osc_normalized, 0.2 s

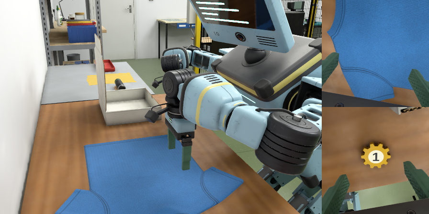R 283 -332 70, -22 0 -98, 0 -100 0, 86. L 463 168 129, 0 0 -100, 0 -100 0, 110. Base. Camera 721 897 561, -26 -90 -35, -96 27 0

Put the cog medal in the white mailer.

[0.005, -0.005, -0.051, 0.000, 0.000, 0.000, -0.51, 0.000, 0.000, 0.000, 0.000, 0.000, 0.000, -1.00, 0.000, 0.000, 0.000]
